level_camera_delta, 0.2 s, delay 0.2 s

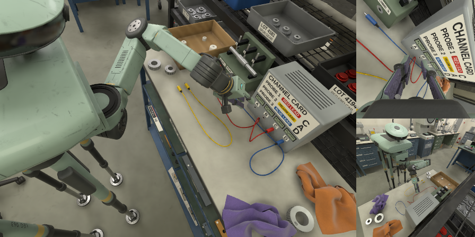R 280 525 430, 73 67 15, 67 -66 -33, 27. Base. Camera 651, 5 84 55, 100 -6 0

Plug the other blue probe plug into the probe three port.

R482505564477456532500 B500500500
